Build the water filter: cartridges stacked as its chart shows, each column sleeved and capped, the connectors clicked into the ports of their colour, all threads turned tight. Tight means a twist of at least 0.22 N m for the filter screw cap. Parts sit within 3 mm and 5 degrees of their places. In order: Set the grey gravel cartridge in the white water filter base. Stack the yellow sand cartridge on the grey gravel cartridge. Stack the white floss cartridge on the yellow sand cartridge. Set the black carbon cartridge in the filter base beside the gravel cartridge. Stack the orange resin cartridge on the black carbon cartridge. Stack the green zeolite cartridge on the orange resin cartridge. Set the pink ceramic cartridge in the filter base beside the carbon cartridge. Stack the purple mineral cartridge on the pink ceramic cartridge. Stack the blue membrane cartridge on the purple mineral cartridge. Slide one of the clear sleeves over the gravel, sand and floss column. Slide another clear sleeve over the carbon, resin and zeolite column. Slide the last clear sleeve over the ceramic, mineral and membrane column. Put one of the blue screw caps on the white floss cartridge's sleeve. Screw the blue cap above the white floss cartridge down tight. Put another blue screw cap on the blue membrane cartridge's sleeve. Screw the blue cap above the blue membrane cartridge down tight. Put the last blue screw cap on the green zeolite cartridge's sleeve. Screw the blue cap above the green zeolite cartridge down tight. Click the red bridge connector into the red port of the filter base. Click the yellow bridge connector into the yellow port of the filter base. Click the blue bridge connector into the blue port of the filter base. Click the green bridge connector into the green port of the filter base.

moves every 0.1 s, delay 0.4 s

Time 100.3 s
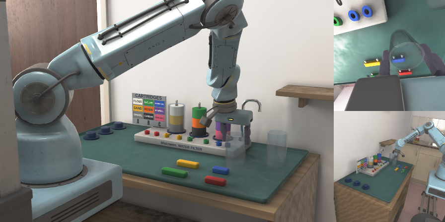C513 R542594556509598515586500449059e524495485

R496470508
R491462517
R485460528
R482465535
R481468539
R480467540
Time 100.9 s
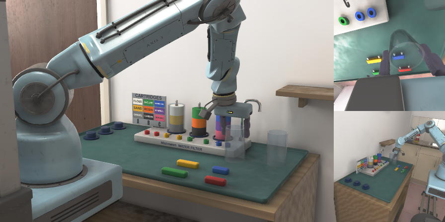C513 R542587558509598515586500449059e522491484

R479467540
R480468538
R479467539
R479470540
R478481542
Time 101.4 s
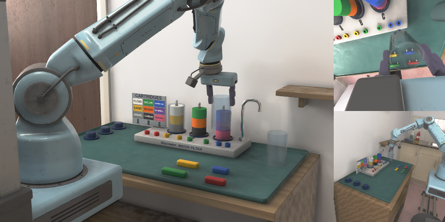C513 R532568576509598515586500449059e514483496

R480495544
R490505546e494528540
R502511542e498535537
R507516528
R505518513
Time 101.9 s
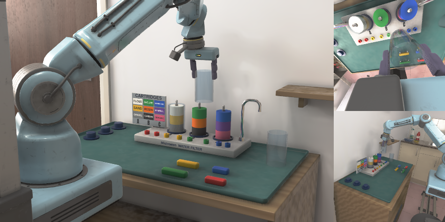C513 R521552598509599514586499449059e505482512

R503513503
R502509501
R500504500
R500502500
hold
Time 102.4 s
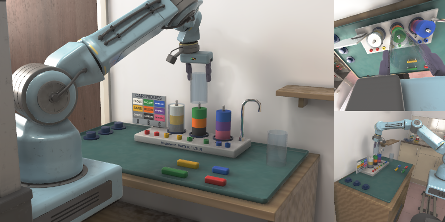C513 R520559615509599514586499449059e503496528

hold
hold
R500502500
R501505500
R501506500501500501500
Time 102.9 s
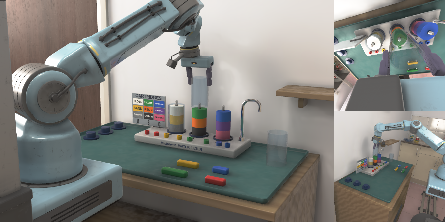C513 R520561616509598515586499449059e504498529

R500505500
R500503499
R499502500
hold
R500501500
hold
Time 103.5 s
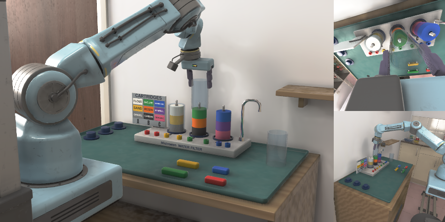C513 R520563616509598516586501449059e505499528

R500500500
hold
hold
R500508500
R499518500499500499500
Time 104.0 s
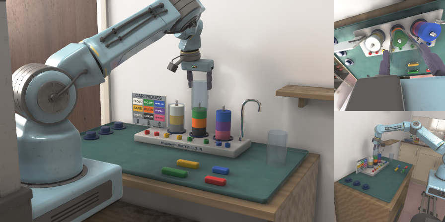C513 R520564616509598516586501449059e505499528

R500527500
R500531500
R501532500
R500528500
R499519500
R500510500
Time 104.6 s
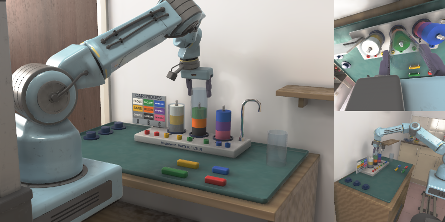C513 R520573616509598515586499449059e505502530

R500504500
R500502500
hold
hold
hold
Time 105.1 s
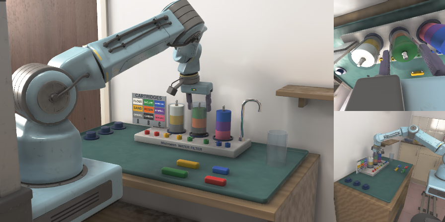C513 R520584616509598515586500449059e507508531

R501502499
R500505499501500500500
R500506500
R500504500
R500502500
R500501500
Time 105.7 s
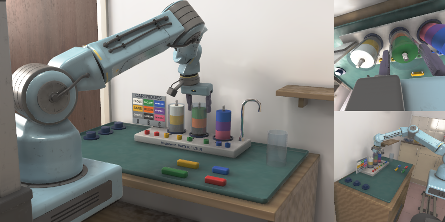C513 R520585616509598515586500449059e507509531

hold
hold
hold
R500501500
R500502500500500500513
R500502500
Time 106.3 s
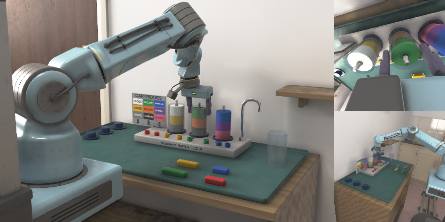C513 R520587616509598516586500449059e508510531

hold
hold
hold
hold
R497495500
R495488500
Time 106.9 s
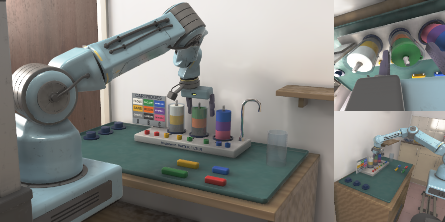C513 R520587616509598516586500449072e508510531

R495475494
R499468485
R507476468
R513491455
R523499450
R530501453
R537503459
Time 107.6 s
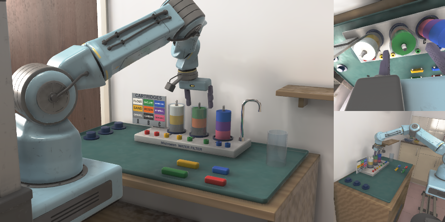C513 R519578613509598516586500449072e508502527

R541503464
R544503467
R545503466
R544503466499501500500
R545502467
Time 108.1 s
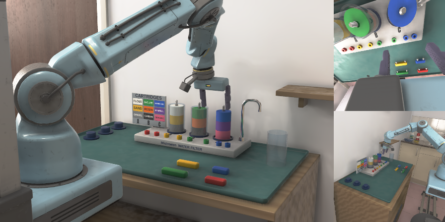C513 R532576589509598516586500449072e517495506

R545502467
R543504468
R534509476e513523482
R526514484
R515515492
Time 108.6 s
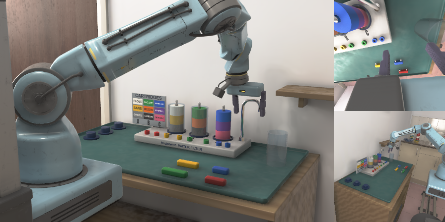C513 R555577571509598515586500448072e525500491

R506510498
R501506501
R500504501
hold
hold
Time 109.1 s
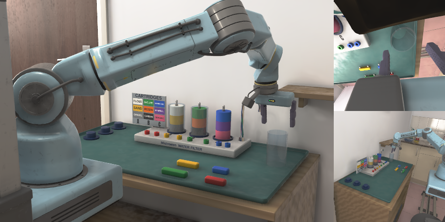C513 R572582560509598515586500448072e530509483

R500500500
hold
R500501500
R500507502
R499514505500499500500
R500520506
R501522505
